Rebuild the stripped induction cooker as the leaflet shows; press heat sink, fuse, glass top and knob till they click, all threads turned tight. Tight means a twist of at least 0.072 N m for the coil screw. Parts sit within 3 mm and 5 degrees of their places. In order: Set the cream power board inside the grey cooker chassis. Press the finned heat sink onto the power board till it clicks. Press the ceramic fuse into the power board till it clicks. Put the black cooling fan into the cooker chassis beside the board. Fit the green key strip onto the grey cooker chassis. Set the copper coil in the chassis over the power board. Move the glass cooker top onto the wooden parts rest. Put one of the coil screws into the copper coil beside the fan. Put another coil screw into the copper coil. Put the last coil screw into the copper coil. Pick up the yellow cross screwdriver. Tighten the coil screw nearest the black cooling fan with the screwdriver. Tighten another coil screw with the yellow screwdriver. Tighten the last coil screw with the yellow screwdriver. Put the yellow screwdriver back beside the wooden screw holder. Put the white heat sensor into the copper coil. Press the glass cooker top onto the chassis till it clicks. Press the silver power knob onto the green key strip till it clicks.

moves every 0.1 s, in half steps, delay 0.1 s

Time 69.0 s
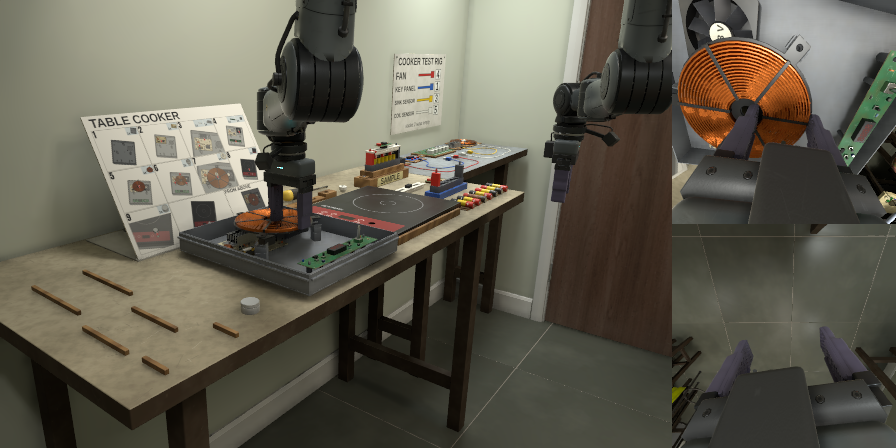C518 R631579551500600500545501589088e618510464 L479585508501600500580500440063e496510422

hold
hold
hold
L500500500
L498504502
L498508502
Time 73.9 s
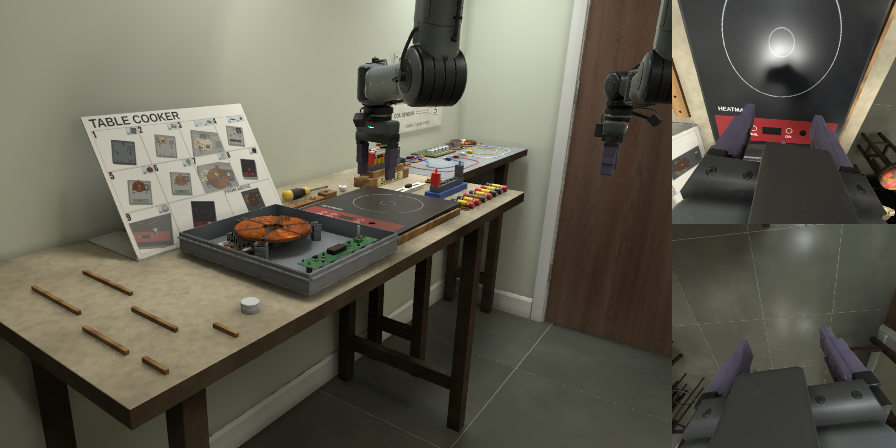C518 R682574600500600500553500585088e658510514 L527572570500600501574501433072e541510480

B504494498
hold
hold
hold
hold
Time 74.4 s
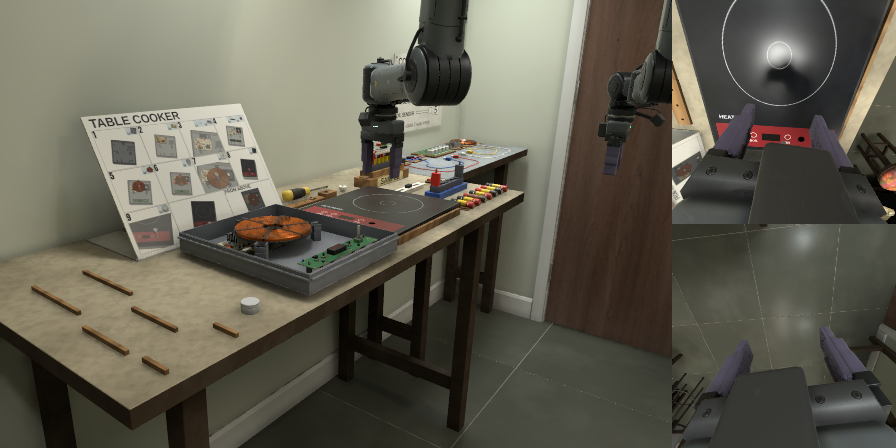C518 R684574602499600499553501585088e661510517 L529572572500600501574500433072e544510484

hold
hold
hold
R500510500e500510500 L500510500e500510500
R500526500e500526500 L500526500e500526500
R500540498e500538500 L500540500e498538500
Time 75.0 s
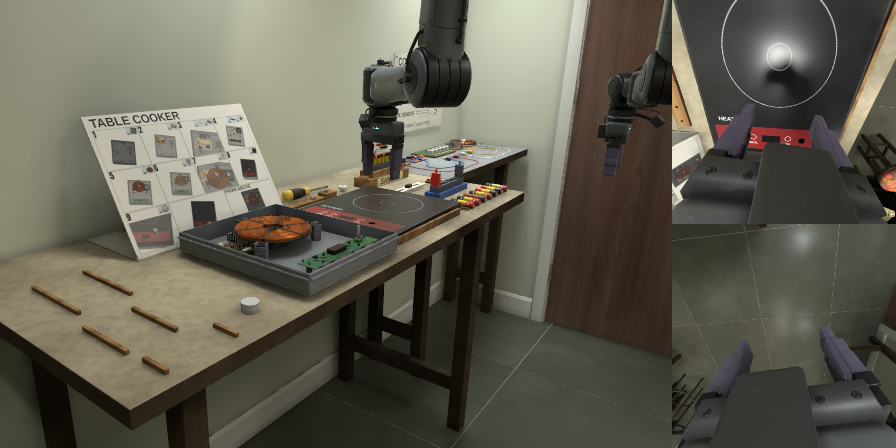C518 R685576602500600500553501585088e661511517 L529574572500600501574500432072e544511484

R500546500e502542500 L500546500e498540500
R500544500e502540500 L500542500e500540500
R500532500e496540499 L500532500e504540501
R500516500e496524499 L500516500e504524501
hold
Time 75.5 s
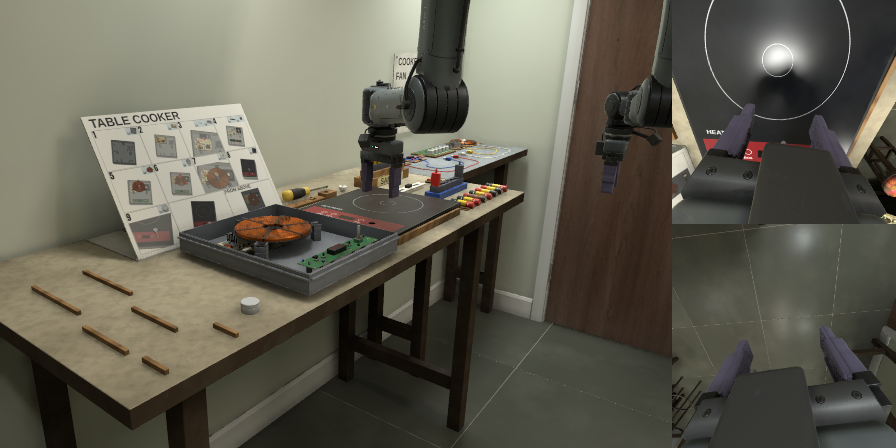C518 R685586602500600499553501585088e661522517 L529584572500600501574500433072e543521485

hold
hold
hold
R485470493 L488476510500504500468
R466444486500500500506 L476454522500514500500
R433456475 L464464530500532500500
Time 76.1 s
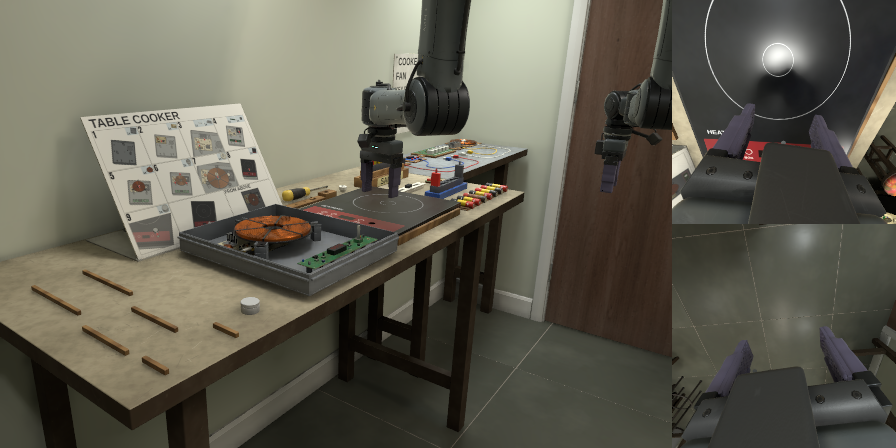C518 R682582601500600500553500585088e657522515 L528581574500600501572500430072e545522488

R407480462500502500500 L459486533500552500500
R397494454 L452496538500560502500
R394500456 L447498545500560502500
R394500460500502500500 L444500549500560500500
R394500460 L444500549500560500500
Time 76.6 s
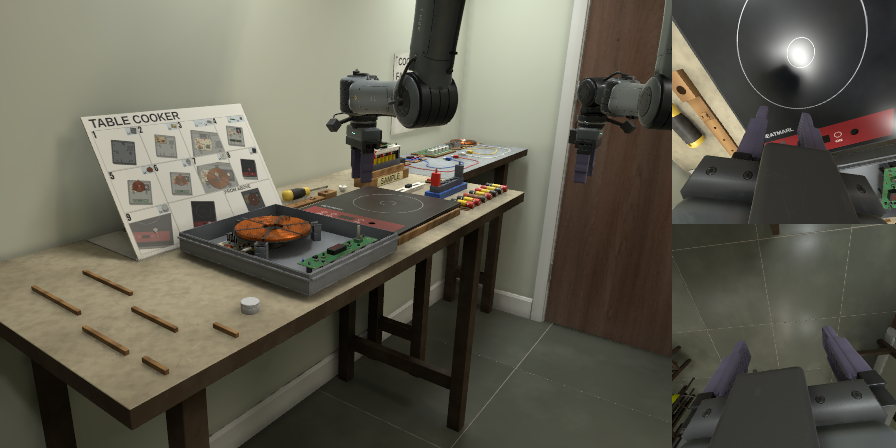C518 R659577591500600500554500584094e657521503 L517577583500600500534500406040e540520500

R394502456500502502500 L444500547500560500500
R394502458500502502500 L444500547500560500500
R394502458500502502500 L444500549500560500500
R394502458 L444500551502560500500
R394504458500502502500 L444498549502560500500
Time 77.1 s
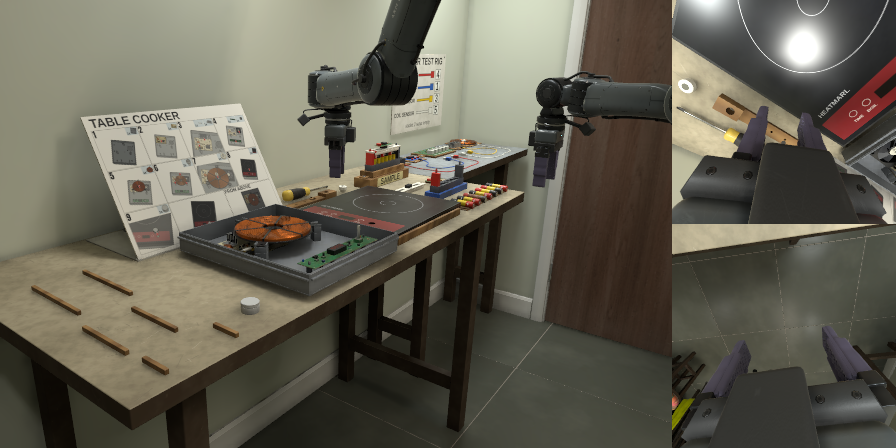C518 R630577580500600500556500583094e667520499 L501578597500600500476500403040e523511517

R394504458 L447502543500554500500
R394502458500502500500 L466510528500532500500
R394502458 L490518508500510500500
R396504456 L502518498
R396504458498502502500 L502508498502500500500
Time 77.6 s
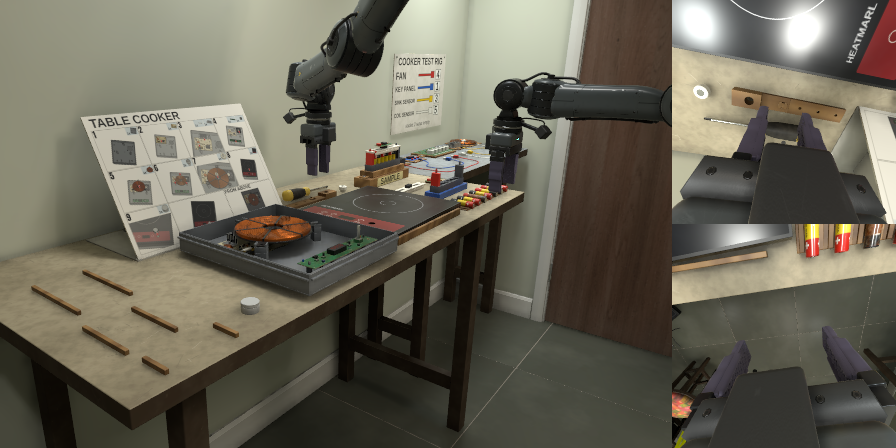C518 R600578568501600500557499582094e669522510 L491580606500600499441500419040e510499528

R394504460
R394502458500502500500
R396502458
R403504462500502502500
R439512476
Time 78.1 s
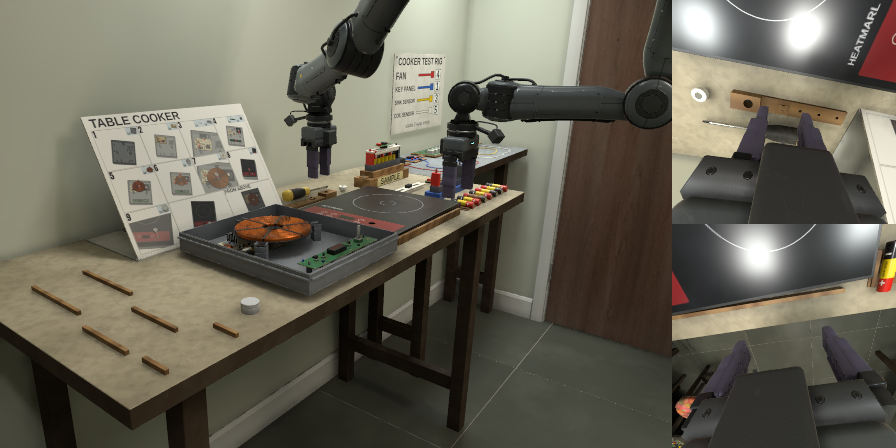C518 R571579556501600500558499581094e654522521 L491581606500600500441500419040e510499528

R481520492
R502516498
hold
hold
hold
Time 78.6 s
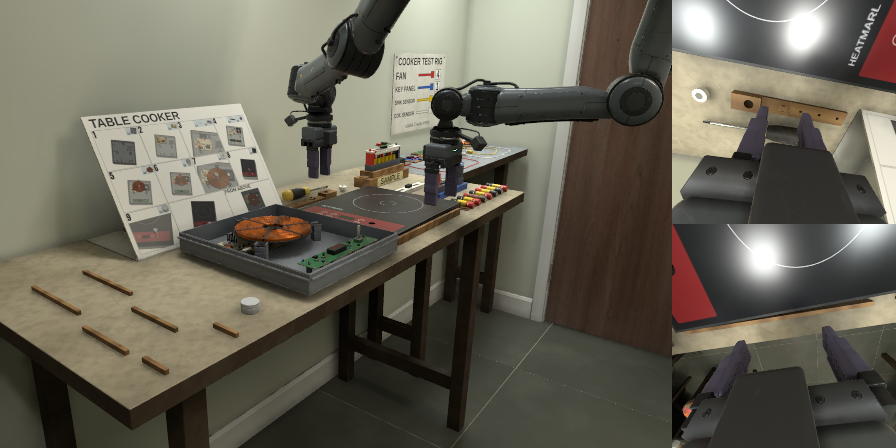C518 R563582553500600500559500581094e648521523 L491581606500600500441500419040e510499528

R500520502 L500518500
R499538504 L500536498
R497542504 L500540498
R497538504 L500538500
R498528502 L500532502
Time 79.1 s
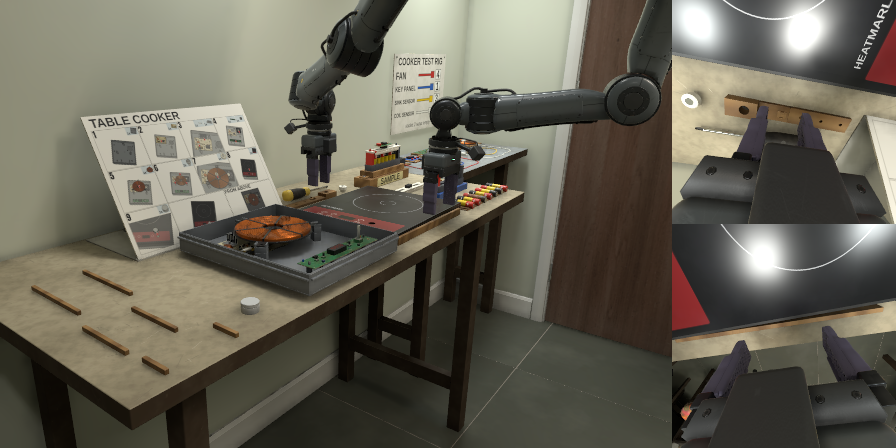C518 R562588554500600500559500581094e647521524 L491587606500600500441500419040e510498529

R500518502 L500524500
R500514502 L500520500
R500514502 L500520500
R493508505 L500520500
R491502506 L500520500
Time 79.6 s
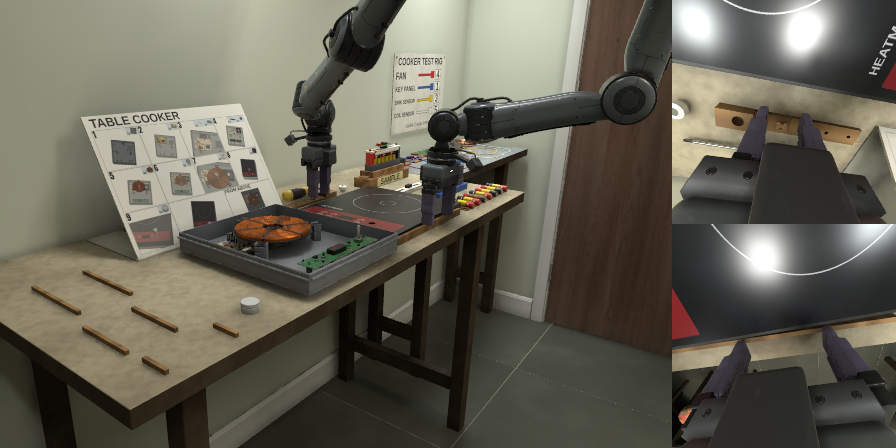C518 R562594554500600500559500581094e646521525 L491594606500600500441500419040e511496533

R488500508 L498512500
R486500512502500500500
R481500513 L498500502
R481498513
R481500515
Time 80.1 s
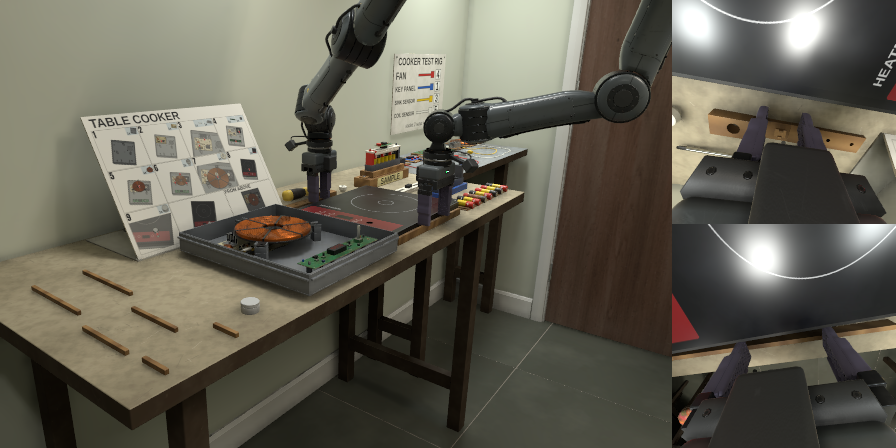C518 R560595556501600500559500581094e643520527 L491597605500600500441500419040e512494535

R483498513
R481498513
R484498511
R488498508
hold
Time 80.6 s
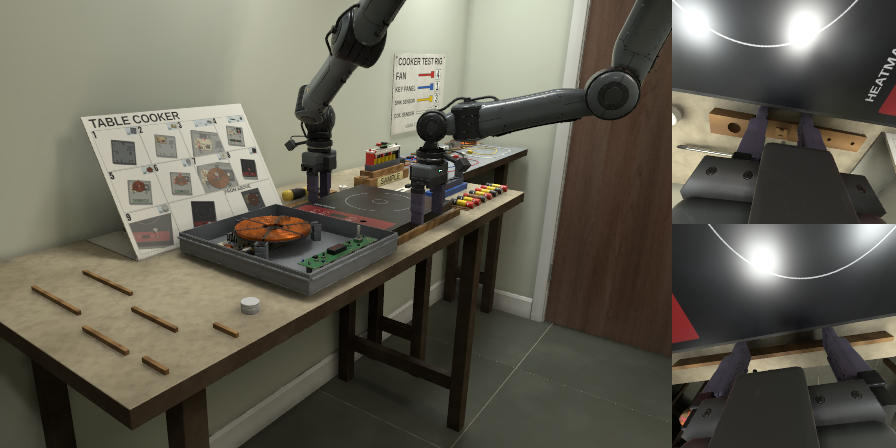C518 R556595558501600500559500581094e639519529 L491597606500600500441500419040e512494535

hold
hold
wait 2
Re502498513
Re500498520
R499500504e500496522
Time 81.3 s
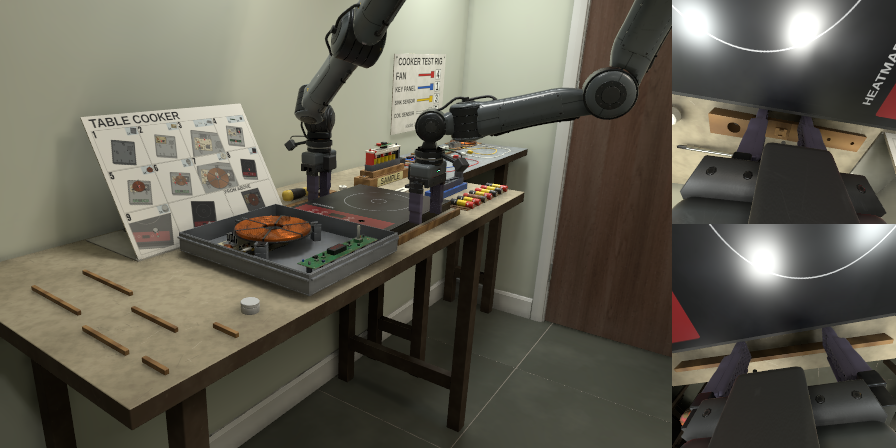C518 R556594558500600500559500581094e639518531 L491597606500600500441500419040e512494535

Re498494524
Re495494528
Re493494529
Re492490531
R500502500e493490529
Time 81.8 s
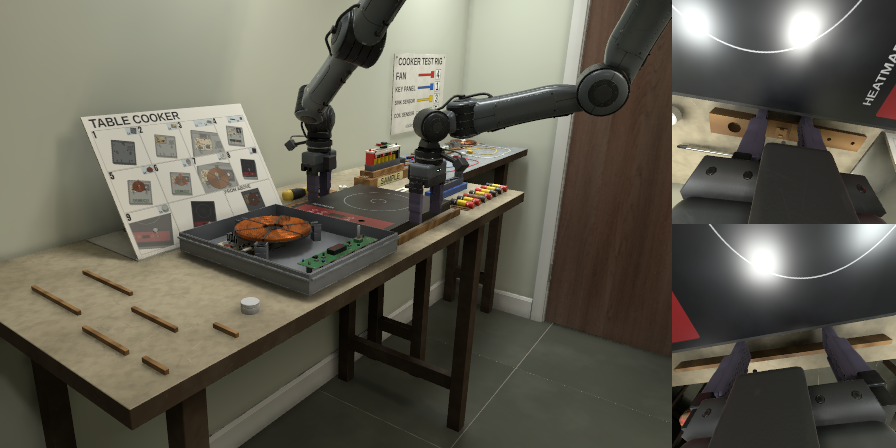C518 R556594559500600500559500581094e637516539 L491597606500600500441500419040e512494535

R502508500e497494518 L500500498
R502514498 L503502496
R503516496
R500514500 L502500498
R497508506 L505500497
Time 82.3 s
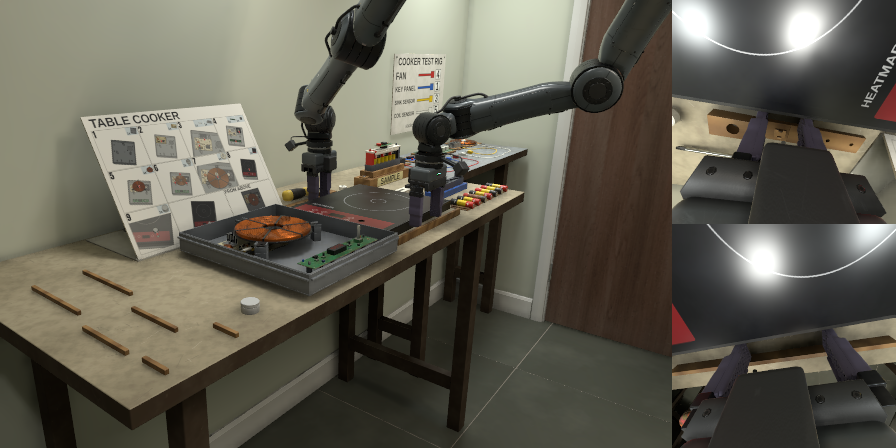C518 R556597558500600500559500581094e637515541 L491597605500600500441500419040e512495534

R493502505 L507500493
R489498504 L512500492
R486498508 L514502488
R482500509 L519504487
R480500510e481488517 L521506486
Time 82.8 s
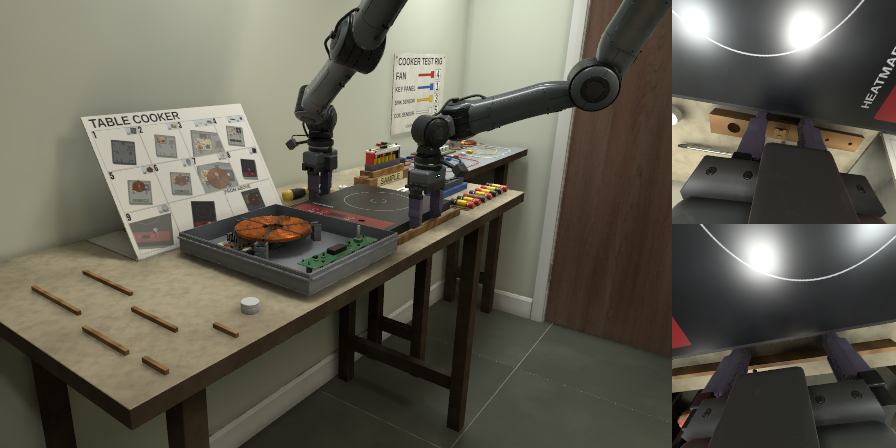C518 R556598559501600500558499581094e635515542 L491596605498600502442500419040e512498531

R479500512
L521508484
hold
hold
hold
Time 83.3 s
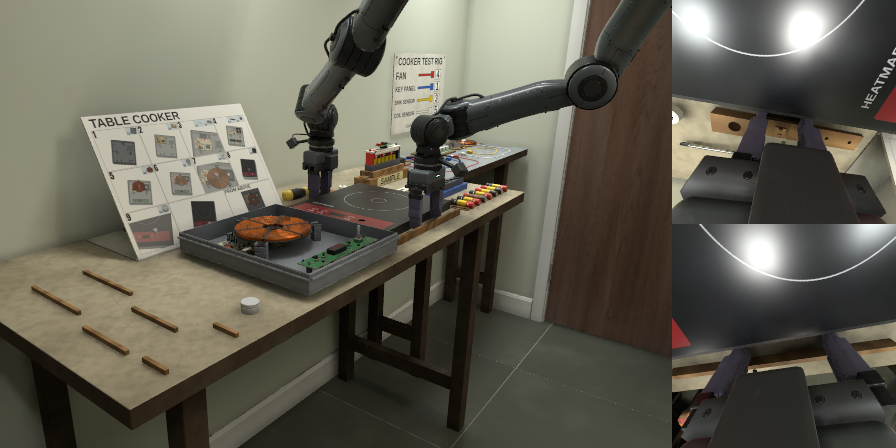C518 R556598559502600499558499581094e635514543 L491596605498600502442500419040e512498530

R477500512e480484529
Re473474544
Re471470547
Re471468547
Re469466545
